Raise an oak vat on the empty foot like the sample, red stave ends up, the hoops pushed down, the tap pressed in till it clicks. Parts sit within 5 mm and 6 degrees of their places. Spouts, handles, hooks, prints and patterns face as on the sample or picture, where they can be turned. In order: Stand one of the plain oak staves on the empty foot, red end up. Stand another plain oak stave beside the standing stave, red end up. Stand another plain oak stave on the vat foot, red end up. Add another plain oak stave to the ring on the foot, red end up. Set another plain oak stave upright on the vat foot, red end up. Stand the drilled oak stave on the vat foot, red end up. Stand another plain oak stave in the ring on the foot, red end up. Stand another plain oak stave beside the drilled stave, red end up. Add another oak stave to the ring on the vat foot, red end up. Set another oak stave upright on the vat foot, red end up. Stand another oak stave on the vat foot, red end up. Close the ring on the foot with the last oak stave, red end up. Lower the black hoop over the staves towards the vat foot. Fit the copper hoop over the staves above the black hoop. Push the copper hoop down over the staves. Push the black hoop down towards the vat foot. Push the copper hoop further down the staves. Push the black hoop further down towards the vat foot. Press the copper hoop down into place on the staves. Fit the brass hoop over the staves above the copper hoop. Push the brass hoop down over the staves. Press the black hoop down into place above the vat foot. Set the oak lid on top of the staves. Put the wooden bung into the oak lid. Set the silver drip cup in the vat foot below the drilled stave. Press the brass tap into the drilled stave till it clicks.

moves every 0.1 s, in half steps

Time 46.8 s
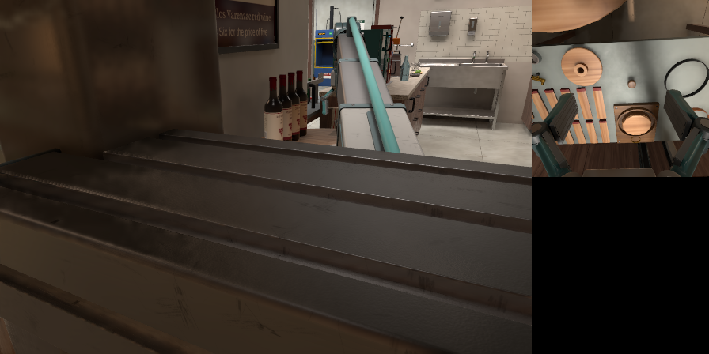C521 R558557526500600500590500455096e555506502

hold
R500494500
R500480500e500480500
R500462500e500462500
R500446500e500446500
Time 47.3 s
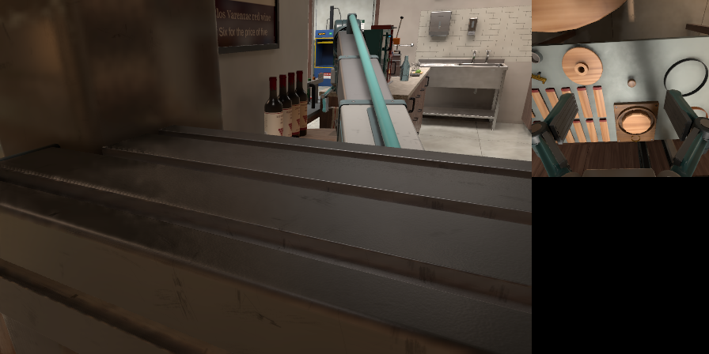C521 R558554527500600500589500455096e555503502

R500440500e500440500
R500444500e500444500
R500456500e500454500
R500474500
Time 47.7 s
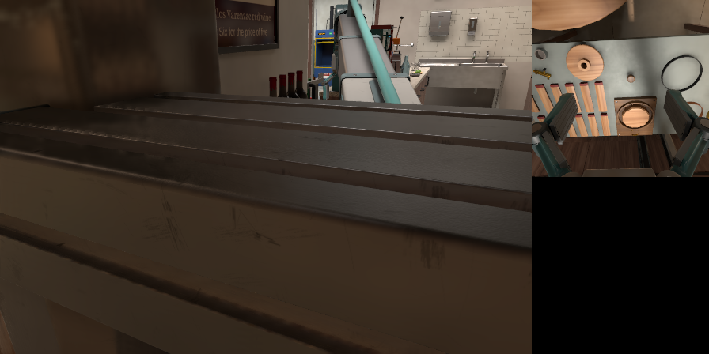C521 R558544526500600500589500455096e555494502

hold
hold
hold
hold
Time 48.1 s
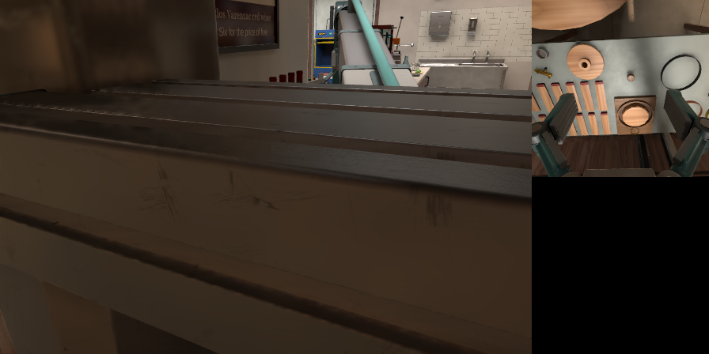C521 R558543527500600500589500455096e555492502

R510500486500496500500
R526502470500490500500
R554506440500478500500
R578508414500468500500
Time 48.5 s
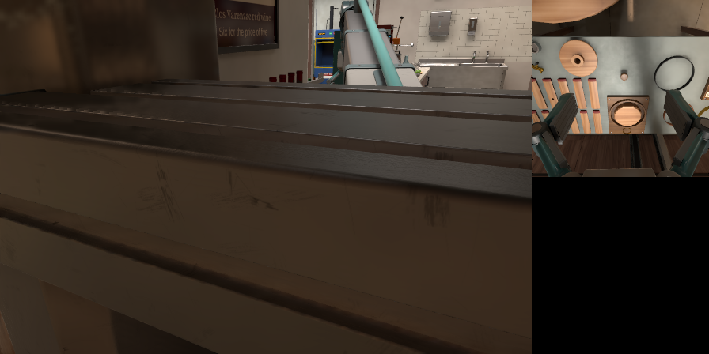C521 R563543521500600500593500462096e558493498

R594510392502462500500
R602512382502458500500
R606512378502458500500
R608512376500456500500
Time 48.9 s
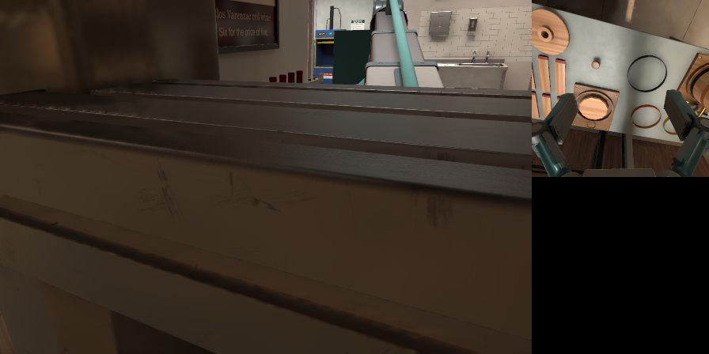C521 R580546501500600501599501485096e572495480

R608512376500456500500
R608510376500456500500
R608510378500456498500
R608510378500456498500
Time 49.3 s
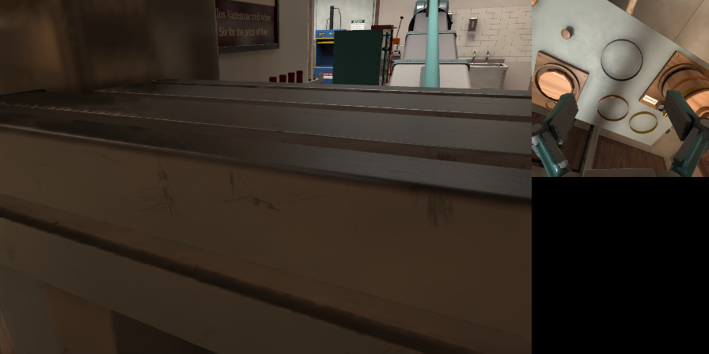C521 R598547481499600502599501511096e588497460

R608512378500456498500
R608512376500456500500
R608512376500456500500
R606512378502456498500
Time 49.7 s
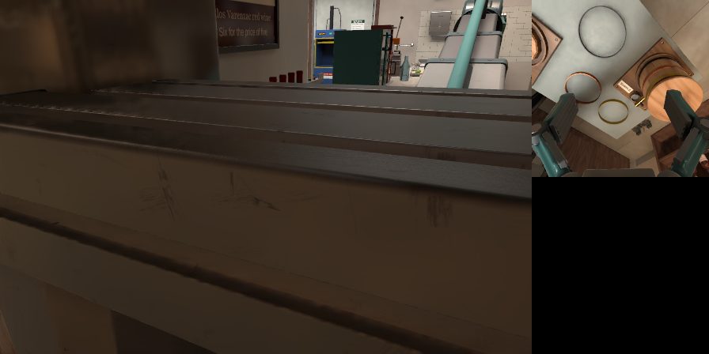C521 R617549460499600502593501536096e603499441

R606512378502456498500
R606512378502456498500
R608512376500456498500
R608512376500456498500
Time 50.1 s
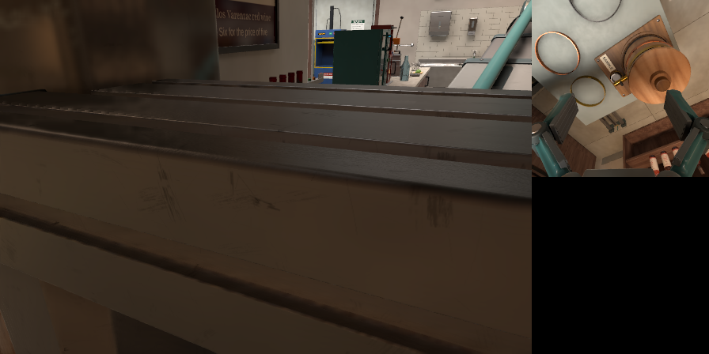C521 R635551440499600503581499558096e618501422

R608512378500456498500
R606512378500456498500
R608512378500456498500
R608512378500458498500
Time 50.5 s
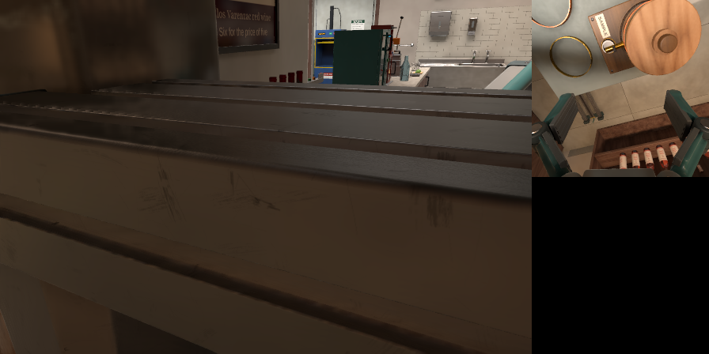C521 R653553419498600503564499577096e634503404

R608512376502458498500
R604512380502458498500
R590510396500462498500
R570508420500470498500
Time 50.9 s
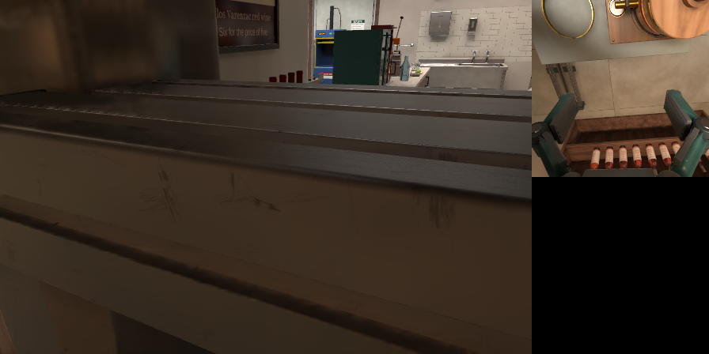C521 R670555400498600504545497589096e649505387

R542504452
hold
hold
hold
hold
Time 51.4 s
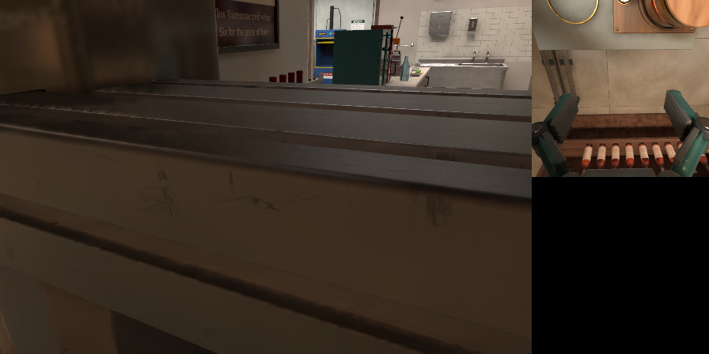C521 R674556396498600504540497592096e653505381

B500501500
B500506500
B500512500
B500519500
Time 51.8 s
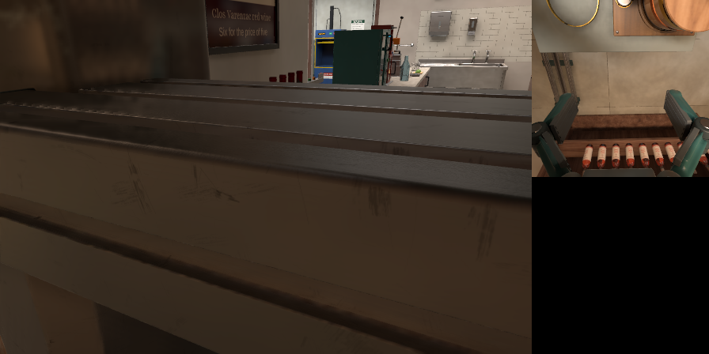C521 R671556397498600504540497592096e651505383

B500526500
B499533501
B499539501
B500544501
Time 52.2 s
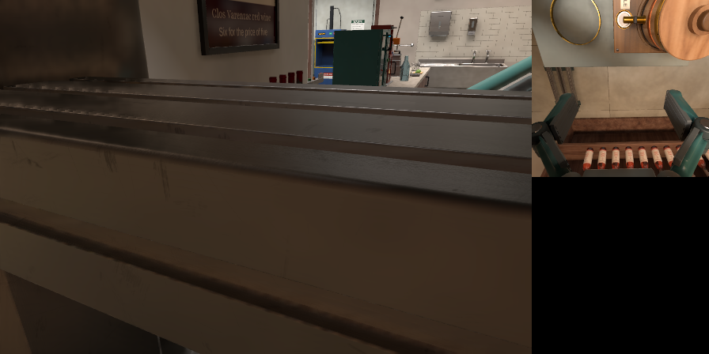C521 R657555404498600504540497592096e639505389

B500549500
B499553500
B499558500
B500562501
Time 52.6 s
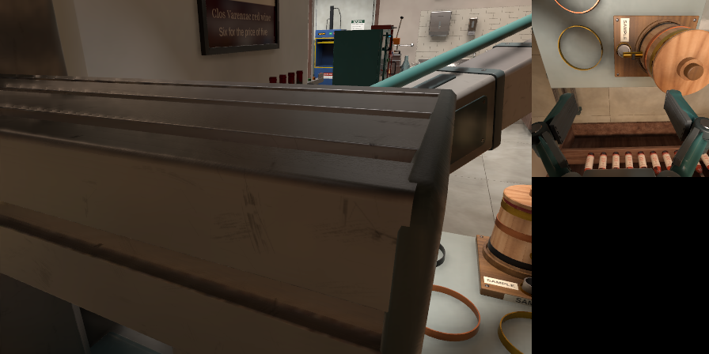C521 R637556414498600504540497592096e619505398

B500566501
B499569501
B499572501
B500573501
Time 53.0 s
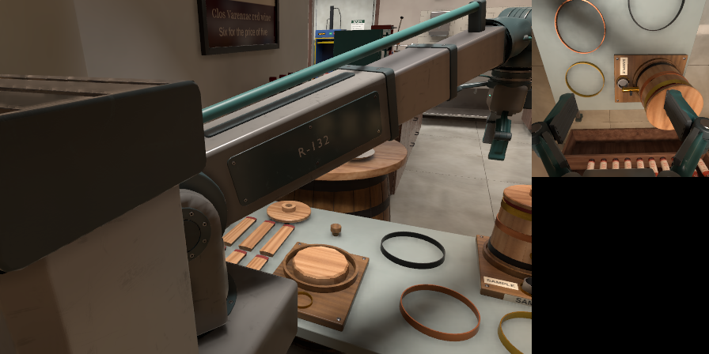C521 R610556427498600504540497592096e593505411

B500574501
B499575501
B499576501
B500575501
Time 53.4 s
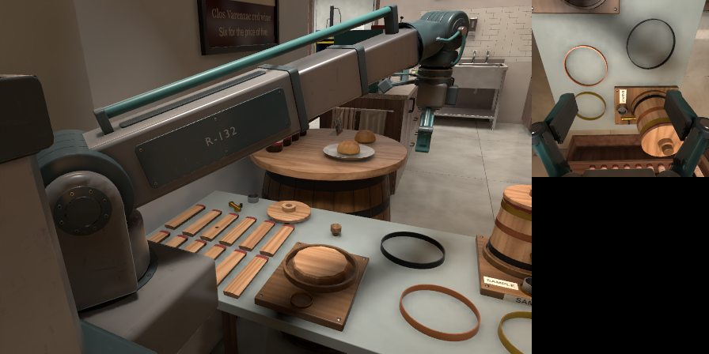C521 R580555442498600504539497592096e564505425

B500573501
B500571500
B500570500
B500567501
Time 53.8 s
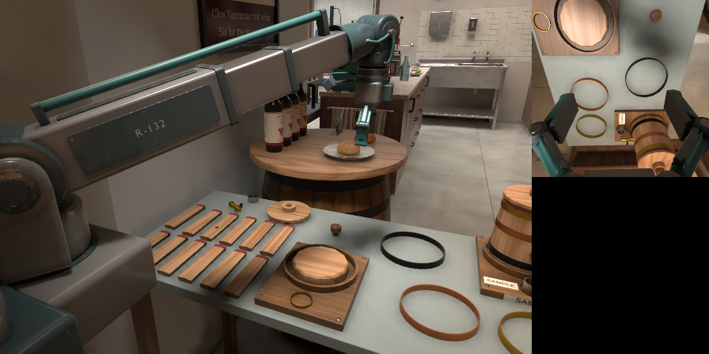C521 R553556455498600504539497592096e537505439

B500563501
B500559501
B500555500
B500551501
